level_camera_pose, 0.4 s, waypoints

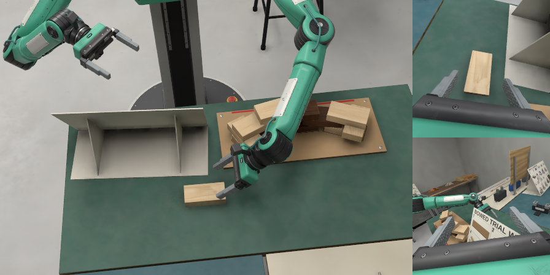R -291 1147 1168, 81 15 -57, -58 4 -81, 110. L -38 1440 967, -74 67 -6, -8 0 100, 89. Base. Camera 1516, -4 79 61, 100 5 0
R427787542581515443442504419110 L491860492426567494492500600089 B500500500

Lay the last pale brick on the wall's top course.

R427787542581514443442503419110 L484869491426567495493501600090
